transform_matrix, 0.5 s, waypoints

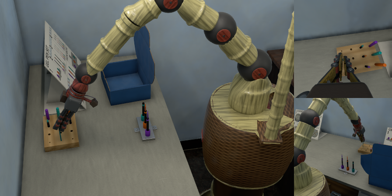R 792 119 111, 46 7 -88, 16 -99 0, 3. Base. Camera 367 1310 1193, 5 -79 -61, -100 -6 0
matrix: 0.874 0.155 0.461 0.792 0.138 -0.988 0.071 0.119 0.467 0.001 -0.884 0.111; gripper: 0.003
base: 0.000 0.000 0.000

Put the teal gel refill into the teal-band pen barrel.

matrix: 0.875 0.156 0.459 0.788 0.140 -0.988 0.068 0.117 0.463 0.005 -0.886 0.147; gripper: 0.000
